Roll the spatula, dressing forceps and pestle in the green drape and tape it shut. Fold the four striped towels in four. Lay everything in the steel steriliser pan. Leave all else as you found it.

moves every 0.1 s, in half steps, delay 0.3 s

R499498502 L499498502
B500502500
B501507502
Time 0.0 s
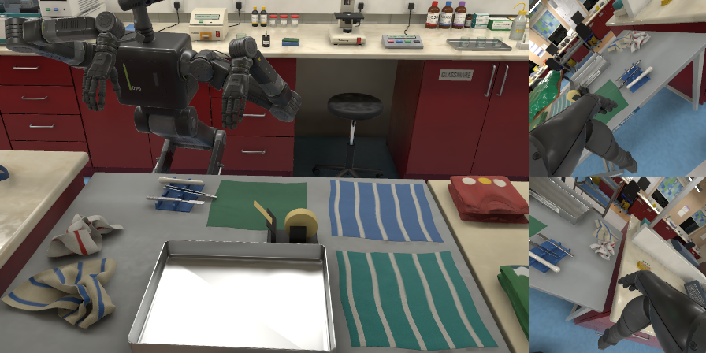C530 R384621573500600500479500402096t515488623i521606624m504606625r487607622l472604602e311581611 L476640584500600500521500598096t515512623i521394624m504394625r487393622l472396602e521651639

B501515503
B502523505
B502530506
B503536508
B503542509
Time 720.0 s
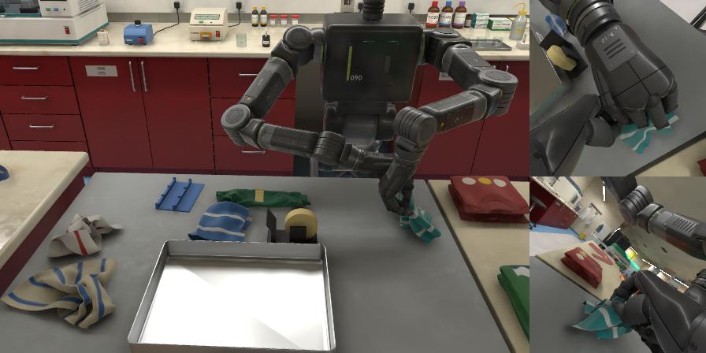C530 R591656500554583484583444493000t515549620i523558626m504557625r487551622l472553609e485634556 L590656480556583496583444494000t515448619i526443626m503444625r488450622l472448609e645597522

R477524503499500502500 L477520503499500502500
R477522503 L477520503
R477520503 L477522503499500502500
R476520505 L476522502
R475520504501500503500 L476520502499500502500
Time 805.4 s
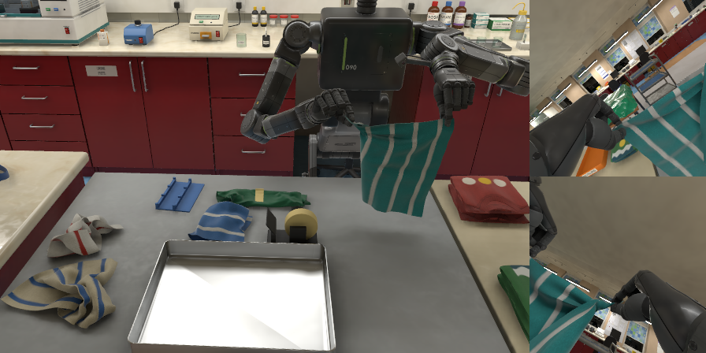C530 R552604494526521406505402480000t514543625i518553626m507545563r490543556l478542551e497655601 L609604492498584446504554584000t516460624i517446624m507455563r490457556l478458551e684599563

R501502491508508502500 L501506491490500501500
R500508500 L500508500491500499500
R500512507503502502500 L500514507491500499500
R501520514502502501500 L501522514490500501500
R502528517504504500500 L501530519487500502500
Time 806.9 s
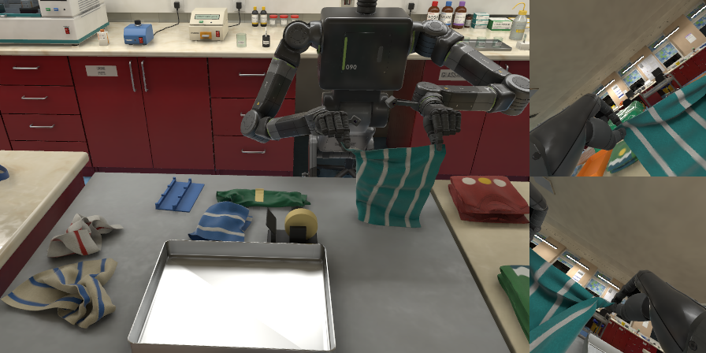C530 R553624501512537408504407464000t514543625i518553626m507545563r490543556l478542551e496658608 L610624498497565424503576565000t516460624i517446625m507455563r490457556l478458551e688617572

R502536545504502500500 L502536545496500500500
R500536544 L502536545496500500500
R502536545502502501500 L502536545496500500500e505522519
R502536545504502500500 L502536545496500500500e503520518
R502536545 L501536542496500500500e503522518
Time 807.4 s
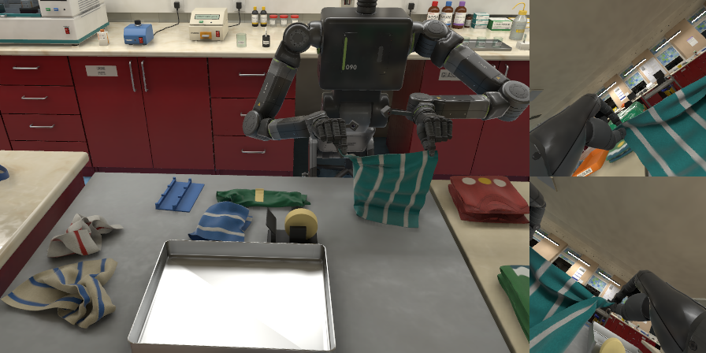C530 R553635512510539408504408461000t514543625i518553626m507545563r490543556l478542551e498664622 L610634510497561421503579561000t516460624i517446625m507455563r490457556l478458551e691625578

R500536544504500500500e509508556 L501536542496500500500e502524520
R501536542e513508558 L501538542496500500500e501526522
R502534540503502499500e512504555 L503536543496500500500e501524522
R502538540 L501538542496500500500e501524522
R502540540503502499500 L501538542496500500500e500524521
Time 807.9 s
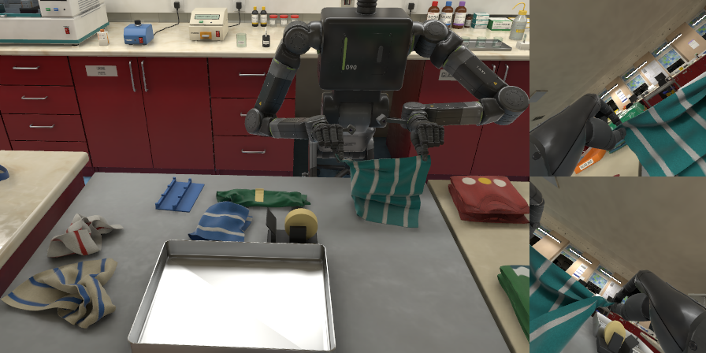C530 R554644523510542410504409458000t514543625i518553626m507545563r490543556l478542551e499666636 L611644520497558419503581558000t516460624i517446625m507455563r490457556l478458551e692631583

R502540540503502502500 L500540539497500501500e499524522
R502540540503502502500 L500538539497500501500e499524522
R502540540 L502538540496500500500e497522521
R500542539503502499500 L502540540496500500500
R500538539503502499500 L502538540496500500500
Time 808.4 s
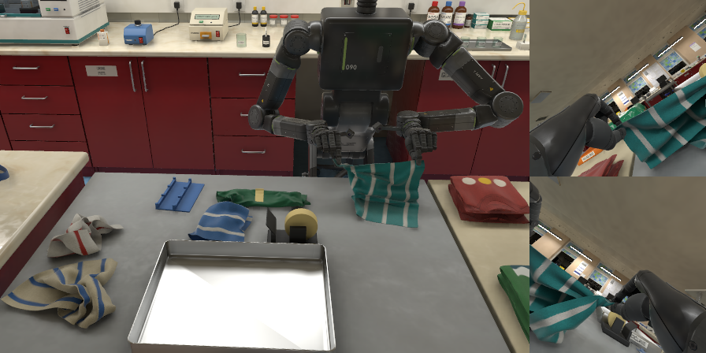C530 R554653533508543410504410457000t514543625i518553626m507545563r490543556l478542551e501666646 L611652530497556417503583556000t516460624i517446625m507455563r490457556l478458551e692635587

R502538540503502499500 L500538539497500501500
R502536540504502500500 L500536539497500501500
R501534542 L502538540496500500500
R502532545 L501536542496500500500e493518519
R502530545502502501500 L501534542496500500500e492518518
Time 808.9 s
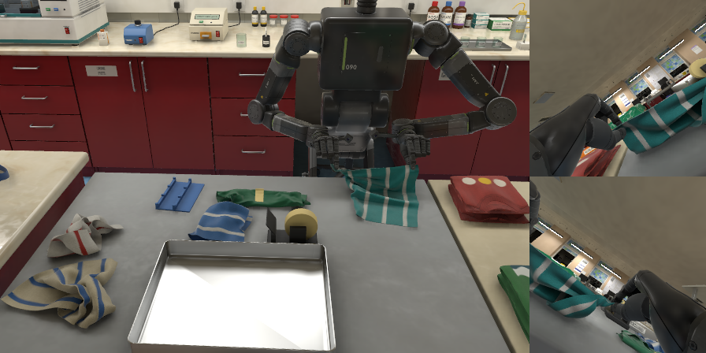C530 R554662543507545411503411455000t514543625i518553626m507545563r490543556l478542551e500664656 L611661540496552415502585552000t516460624i517446625m507455563r490457556l478458551e692641593

R502528545 L500532544496500500500e492518518
R501526547 L502532545497500501500
R501522542500502500500 L502526540497500501500
R502516536 L503522532497498501500
R503512527 L502518524497500501500
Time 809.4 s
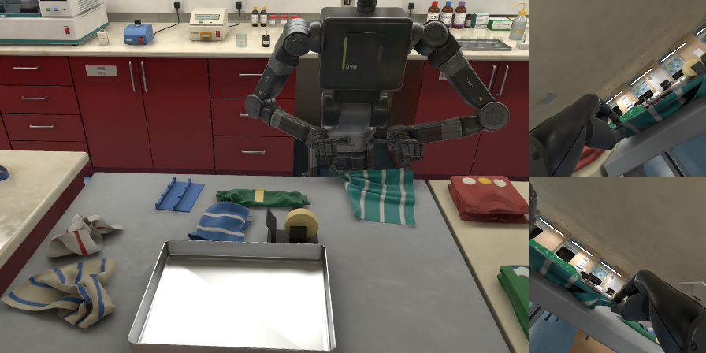C530 R555670554505547412503412453000t514543625i518553626m507545563r490543556l478542551e498661664 L612670551496549413502587549000t516460624i517446625m507455563r490457556l478458551e690646598

R501508519 L500512516
R499504509 L499506509
hold
R498500499
hold
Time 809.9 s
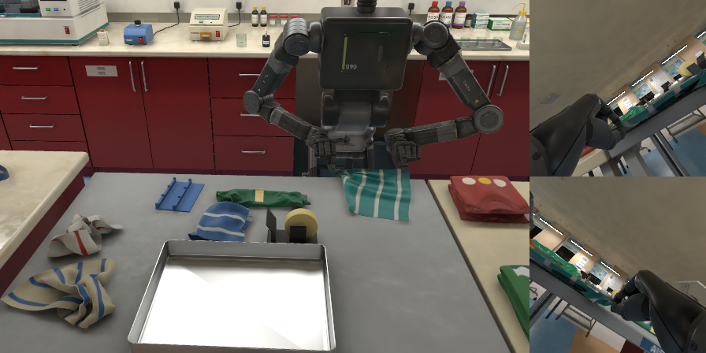C530 R555673562504546412503411454000t514543625i518553626m507545563r490543556l478542551e496658668 L612674558496547412502588547000t516460624i517446625m507455563r490457556l478458551e689649602

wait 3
R501500494 L500500496
L500500493
R500500496501502498500
L499500497
hold
hold
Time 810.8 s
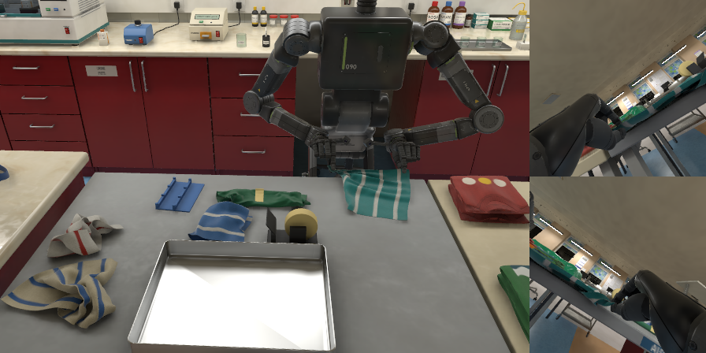C530 R555674562504547412503411454000t514543625i518553626m507545563r490543556l478542551e496658668 L612675557496547412502588547000t516460624i517446625m507455563r490457556l478458551e689649602

R499500497t502514495i501483493r500500501
Rt502507497i500490496m500499504r500498502l500499501
Rt501497499i499500499m500498508r500498506l501498505
Rt502493499i500504499m500500507r500499509l501498508
Rt502493500i499504499m500500506r500499507
Rt502495500i499505500m500500505r500500504
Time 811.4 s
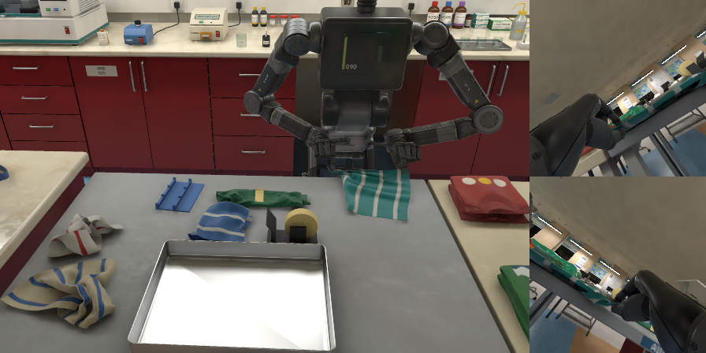C530 R555674562504547412502412453000t513542625i516554626m507544565r490541557l478541552e496658669 L612675557496547412502588547000t516460624i517446625m507455563r490457556l478458551e689649602

Rt500498500i499502500
Rr500500501
Rt500497500i500503500
hold
hold
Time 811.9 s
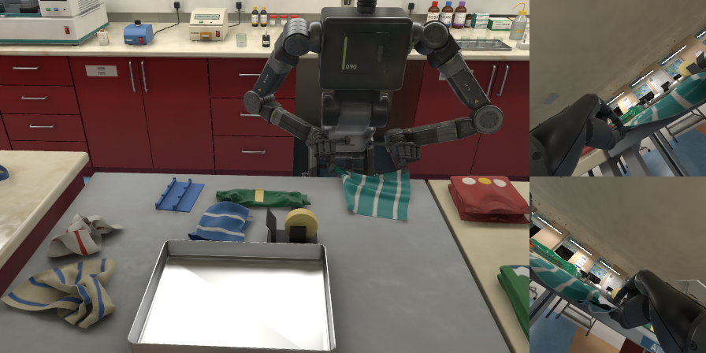C530 R555674562504547412502412453001t515535624i516559625m507543574r490540566l479540559e496658669 L612675557496547412502588547000t516460624i517446625m507455563r490457556l478458551e689649602

Rt500499500
Rt500496500i499504500
hold
hold
hold
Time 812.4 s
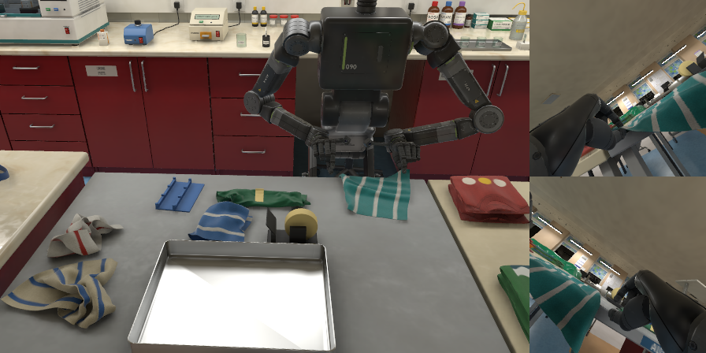C530 R555674562504547412502412453006t515532624i516562625m507543574r490540566l479540559e496658669 L612675557496547412502588547000t516460624i517446625m507455563r490457556l478458551e689649602

Rt500498500i500502500
R498500499
R496498502t500496500i500504500
R494498506
R491498511t500496500i500504500
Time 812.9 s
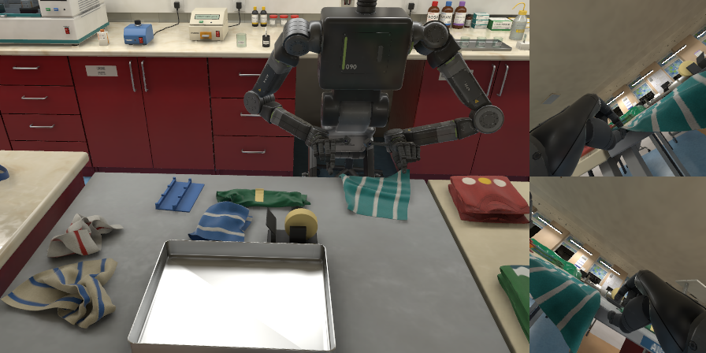C530 R555674562504547412502412453012t515528624i515566625m507543575r490540566l479540559e496658669 L612675557496547412502588547000t516460624i517446625m507455563r490457556l478458551e689649602

R486498517t500496500i500504500
R483496522502496501500t500496500i500504500
R478496526503488502500t500496500i500504500
R475496527506482501500t500496500i500504500
R477496524504482500500
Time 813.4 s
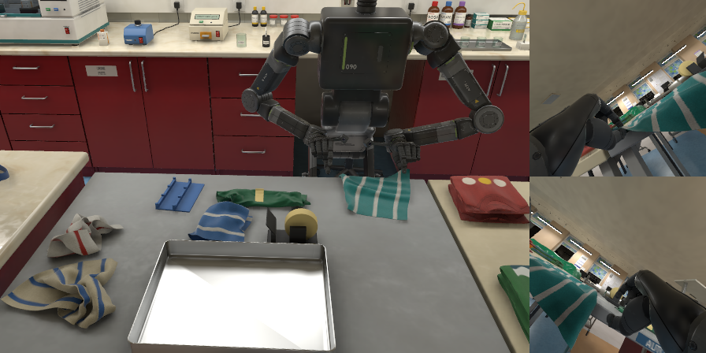C530 R553673565505547412502412453021t515522624i515572625m507543575r490540566l479540559e493655671 L612675557496547412502588547000t516460624i517446625m507455563r490457556l478458551e689649602

R485496519503488499500
R492498509502494501500
hold
hold
R501500498
